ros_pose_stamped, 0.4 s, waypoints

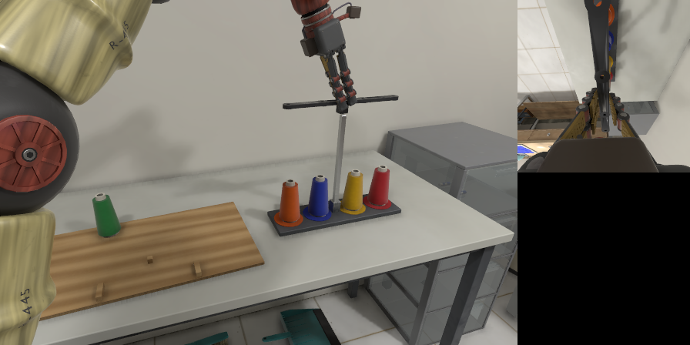R 511 -601 338, -1 -40 -91, 100 -2 -1, 21. Camera -155 -194 506, 87 -25 -43, -29 -96 -2
pose: {position: {x: 0.5113, y: -0.6005, z: 0.3378}, orientation: {x: 0.699, y: 0.685, z: -0.149, w: 0.142}}
gripper: {position: 0.0207}

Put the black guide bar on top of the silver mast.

pose: {position: {x: 0.5219, y: -0.6094, z: 0.3281}, orientation: {x: 0.699, y: 0.684, z: -0.151, w: 0.148}}
gripper: {position: 0.0110}
